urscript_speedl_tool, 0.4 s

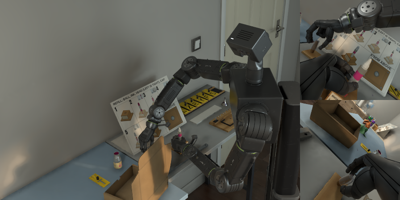R -83 1198 1628, 0 100 0, -66 0 -76, 29, tips 13 19 104, 20 61 105, 5 61 105, -8 34 56, -18 33 50. L 83 1176 1683, 19 23 96, 98 0 -19, 12, tips 13 -26 105, 19 -51 105, 5 -50 105, -8 -34 52, -18 -33 47. Base. Camera 1245, -3 49 87, 100 6 0

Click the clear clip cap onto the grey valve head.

speedl(in_tool([0.000, 0.000, 0.000, 0.00, 0.00, 0.00]), a=5) # right
rq_move(205) # right
set_thumb([0.000, 0.013, 0.000]) # right
set_index([0.000, -0.018, 0.000]) # right
set_middle([0.000, -0.018, 0.000]) # right
set_ring([0.000, 0.000, 0.000]) # right
set_little([0.000, 0.000, 0.000]) # right
speedl(in_tool([0.000, 0.000, 0.000, 0.00, 0.00, 0.00]), a=5) # left
rq_move(255) # left
set_thumb([0.000, 0.000, 0.000]) # left
set_index([0.000, 0.000, 0.000]) # left
set_middle([0.000, 0.000, 0.000]) # left
set_ring([0.000, 0.000, -0.004]) # left
set_little([-0.001, 0.000, -0.005]) # left
set_base([0.000, 0.000, 0.000])
